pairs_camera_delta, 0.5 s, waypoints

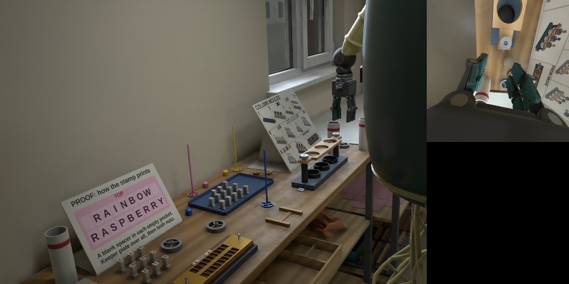R 526 -104 1592, 8 96 28, -67 -16 73, 50. Camera 558, -8 -96 -27

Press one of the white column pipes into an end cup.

position x=+118 y=-28 z=+89 rotation rx=+1.5 ry=+27.4 rz=+7.7 grip=+18
